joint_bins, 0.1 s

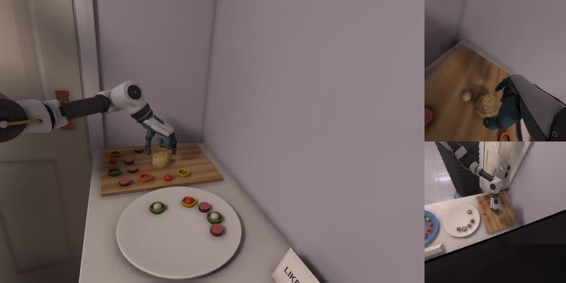R joints 42 -9 51 -33 -67 48, 650 -207 66, 0 0 -100, 79 -61 0, 46, tips 15 5 124, 15 89 126, 7 43 74, -10 41 66, -22 39 59. Torso joints 438. Base. Camera 157 -765 432, 75 53 -39, 61 -79 11

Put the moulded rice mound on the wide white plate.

127 128 125 127 131 130 106 128 128 128 128 128 128 127 128 129 128 127 129 128 128 128 128 128 128 128
